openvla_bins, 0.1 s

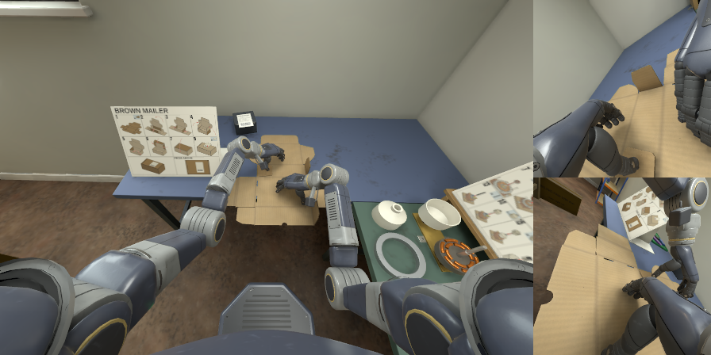R 99 79 744, -2 59 81, -86 -43 29, 96, tips 15 -12 122, 21 106 124, 4 107 125, -13 107 122, -28 104 102. L 38 -65 830, 18 48 86, -79 59 -17, 67, tips 15 -5 124, 21 -87 125, 4 -87 125, -12 -88 122, -28 -89 109. Base. Head 0 53. Camera 1433, 0 -61 -79

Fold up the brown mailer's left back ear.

128 128 128 128 128 128 237 128 128 128 128 128 128 128 128 128 128 128 128 128 128 128 120 123 120 131 128 124 144 128 125 128 128 130 128 128 130 128 128 129 128 128 128 128 128 128 128 128 128
